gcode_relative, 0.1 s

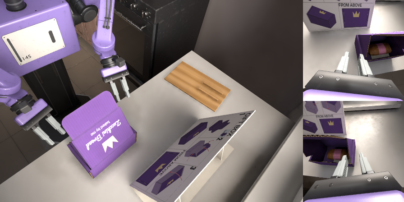R 508 -122 174, 72 20 -66, 30 -95 4, 36. L 494 151 158, 67 -11 -73, -20 -98 -4, 30. Base. Camera 900 -102 828, -40 40 -83, 63 77 7

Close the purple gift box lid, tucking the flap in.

T1 G91 G1 X0.8 Y-1.5 Z3.9 A-0.4 B1.4 C0.9 S36.4
T2 G91 G1 X1.6 Y3.4 Z2.6 A0.3 B1.8 C-1.3 S30.4
